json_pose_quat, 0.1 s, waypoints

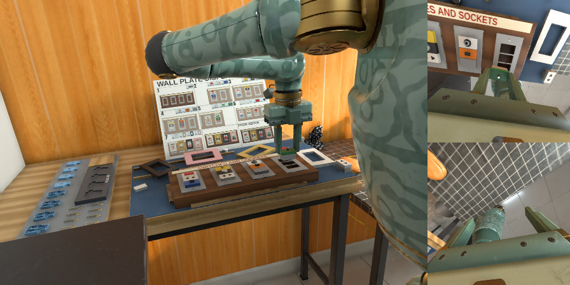R 466 -242 113, 0 0 -100, 0 -100 0, 110. L 306 266 109, 0 0 -100, 28 -96 0, 38. Base. Camera -437 348 408, 93 14 -34, 12 -99 -8
{"right": {"position": [0.466, -0.242, 0.113], "rotation": [0.001, 1.000, 0.001, 0.000], "gripper": 0.110}, "left": {"position": [0.306, 0.266, 0.109], "rotation": [0.001, -0.990, -0.141, -0.001], "gripper": 0.038}, "base": [0.000, 0.000, 0.000]}

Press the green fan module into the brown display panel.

{"right": {"position": [0.465, -0.242, 0.113]}, "left": {"position": [0.311, 0.253, 0.096], "rotation": [0.000, -0.986, -0.169, -0.001], "gripper": 0.027}}
